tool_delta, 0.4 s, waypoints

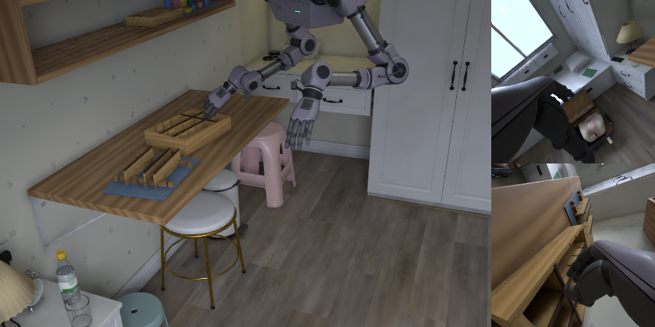R -192 788 2103, -53 79 30, -48 0 -88, 16, tips 15 32 124, 22 63 125, 5 62 125, -11 40 63, -27 37 57. L 139 658 1501, -7 100 -2, 48 5 88, 96, tips 15 12 123, 26 -105 124, 5 -106 125, -16 -106 122, -40 -102 103. Base. Camera 1757, -2 44 90, 100 4 0

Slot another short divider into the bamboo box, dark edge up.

R482499476500500500501t500499500i500500501m500500500r500500502l500500503
